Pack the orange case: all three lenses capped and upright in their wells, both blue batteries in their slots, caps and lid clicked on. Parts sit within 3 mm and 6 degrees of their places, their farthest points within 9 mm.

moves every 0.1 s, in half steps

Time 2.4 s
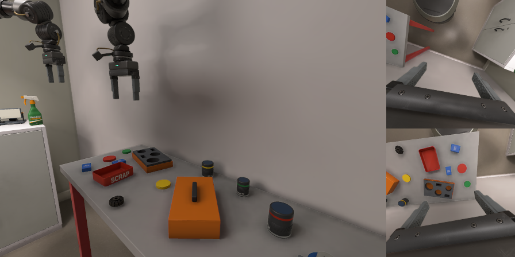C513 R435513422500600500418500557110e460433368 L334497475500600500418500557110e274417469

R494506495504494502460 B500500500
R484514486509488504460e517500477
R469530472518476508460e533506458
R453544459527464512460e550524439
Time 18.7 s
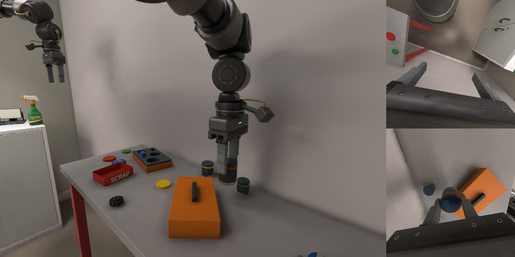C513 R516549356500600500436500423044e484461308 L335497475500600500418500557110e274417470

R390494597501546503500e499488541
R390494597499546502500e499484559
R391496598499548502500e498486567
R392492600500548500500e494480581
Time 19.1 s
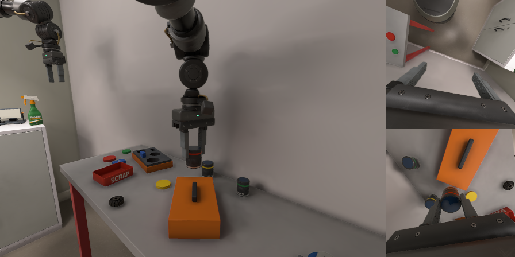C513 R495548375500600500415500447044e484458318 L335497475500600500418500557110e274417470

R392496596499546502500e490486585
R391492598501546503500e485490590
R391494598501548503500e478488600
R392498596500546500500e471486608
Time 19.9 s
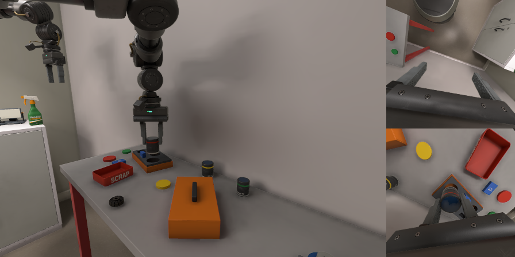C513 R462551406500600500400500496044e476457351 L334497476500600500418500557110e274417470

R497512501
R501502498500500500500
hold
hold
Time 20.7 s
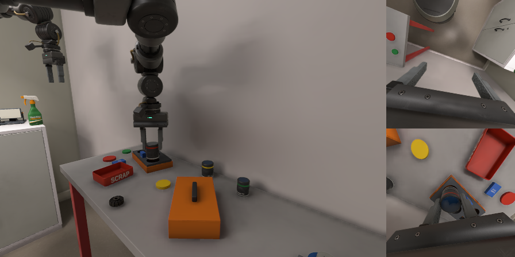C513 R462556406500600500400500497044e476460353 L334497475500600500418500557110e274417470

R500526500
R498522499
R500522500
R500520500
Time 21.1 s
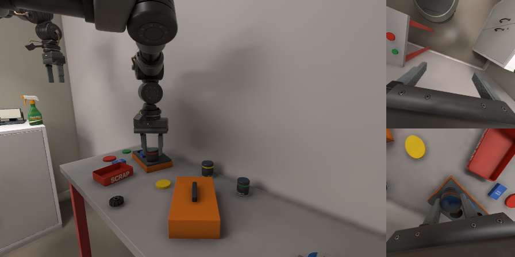C513 R461561406500600500400500498044e475464353 L334497475500600500418500557110e274417470

R500518500
R500514500
R500508500
R498504499
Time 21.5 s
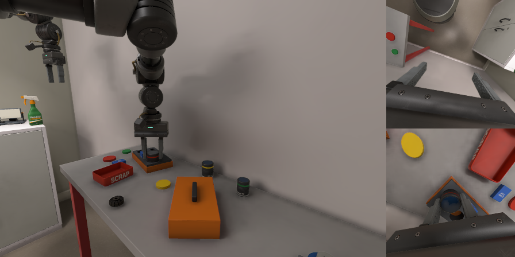C513 R462564406500600500400500497044e475466354 L334497475500600500418500557110e274417470

R498500499
hold
hold
R500500500500500500510
R500500500500500500509
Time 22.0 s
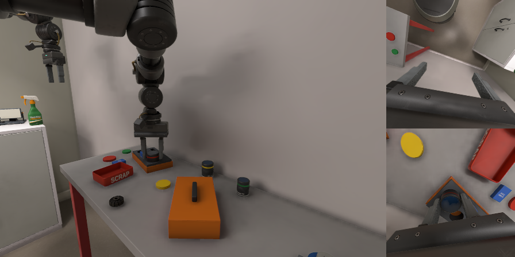C513 R462564406500600500400500497053e475466354 L334497475500600500418500557110e274417470

hold
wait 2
R500494500
R501482498e503482499
R504460495e507470490
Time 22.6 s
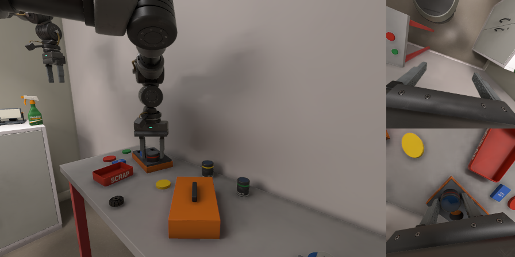C513 R462563406500600500400500497053e475465354 L334497475500600500418500557110e274417470

R516444490500504500497e509458480
R554448470503518499500
R593464446503530499500
R620484430503538499500
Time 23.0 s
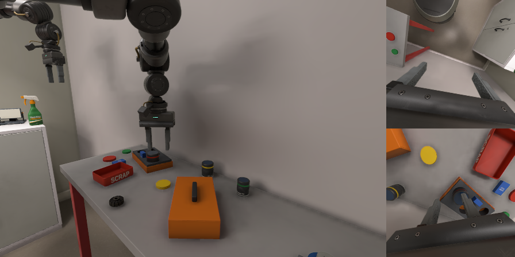C513 R471554400501600501400501508050e479459345 L334497476500600500418500557110e274417470

R626496426503540499500
R626502426503540499500e519500425
R624502427501540498500 Le500500500
R623502429501538498500
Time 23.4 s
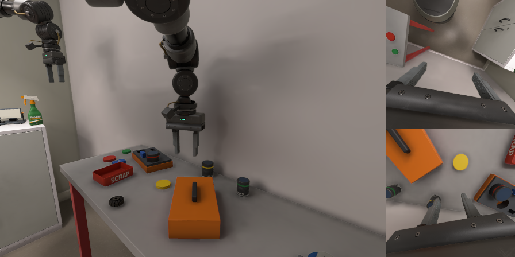C513 R495553386501600503406500534050e483459330 L335497475500600500418500557110e274416470

R621506428503538499500e507510455
R625502429503538497500e505502469
R623506429503538497500
R611510436503536497500
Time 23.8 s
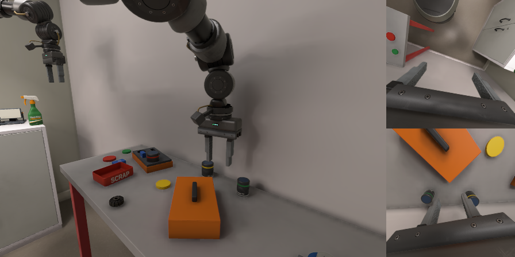C513 R519554372503600504418500557050e484461323 L335497475500600500418500557110e274417470

R593516446503530499500
R559518468501520498500
R526518486
hold
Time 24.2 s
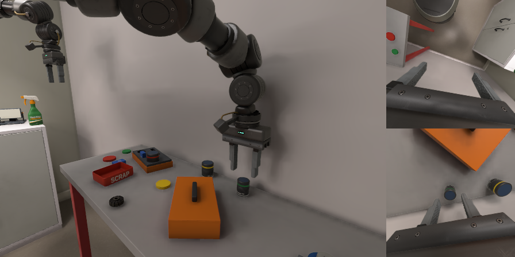C513 R532557364504600505427499569050e483466326 L335497475500600500418500557110e274417470

hold
hold
hold
hold
R500514500
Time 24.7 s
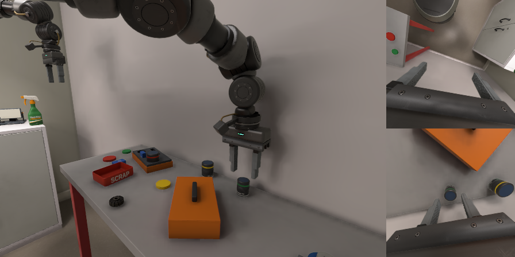C513 R532558364504600505427500568050e483466326 L334497475500600500418500557110e274417470

R500528500
R500538500
R502536501
R500526500
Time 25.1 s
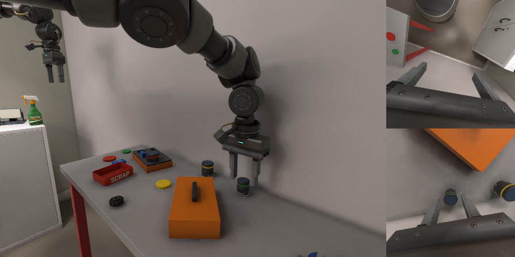C513 R532564364504600504427500568050e483470328 L335497475500600500418500557110e274417470

R499514502500500500477
R499506502
hold
hold
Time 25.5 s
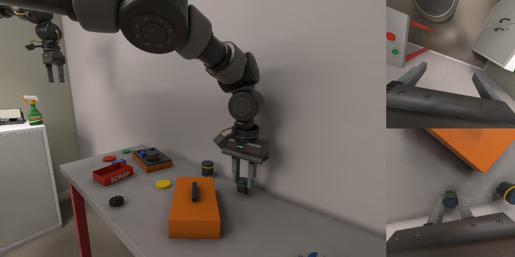C513 R532566365504600505427500568032e483472329 L334497475500600500418500557110e274417470

hold
R501494498
R498484499500500500493
R493458506500492500504
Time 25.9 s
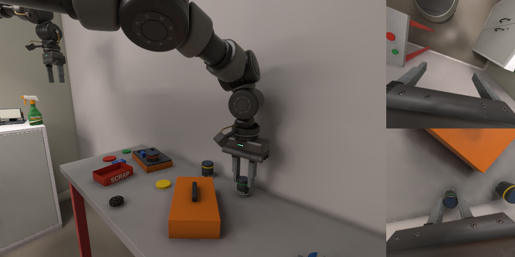C513 R532564364504600504427500568032e483471328 L335497475500600500418500557110e274417470

R480436515500484500500
R450426537500470500500e504440477
R419434557500460500500
R393454576499454502500
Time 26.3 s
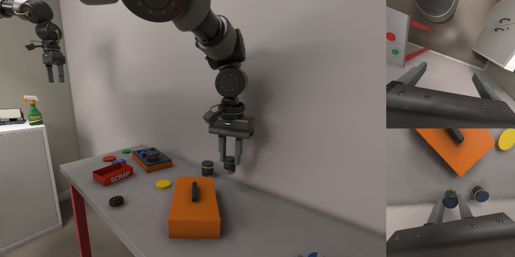C513 R521551373504600505414500551032e484461324 L334497475500600500418500557110e274417470

R386474580497454501500
R382488585499452502500e493480539
R382492585499452502500
R382492585499452502500
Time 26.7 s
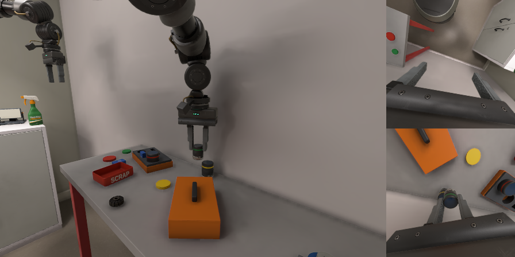C513 R498549389501600505402500521032e483456329 L335497475500600500418500557110e274417470

R382492585499452502500
R384490585501454503500
R382490585502454501500e474488576
R382492585502452501500e468486584
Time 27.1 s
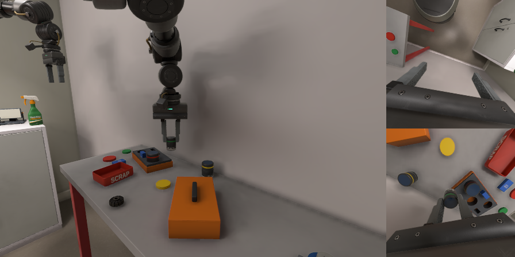C513 R476547406499600506401500489032e479455343 L335497475500600500418500557110e274417470

R385490584500452500500e460488592
R385490584502454501500e456492592
R384498581502454501500e449496593
R400510571502460501500
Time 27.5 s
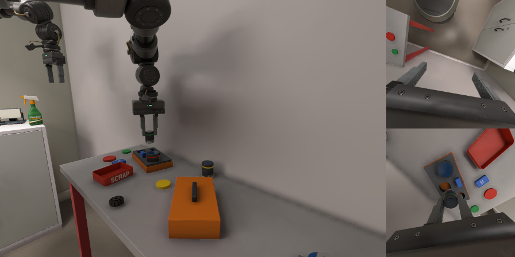C513 R453546422497600505409500459032e471453361 L334497475500600500418500557110e274417470

R421520556502466501500
R455522532502480501500
R483516512500490500500
R500510500
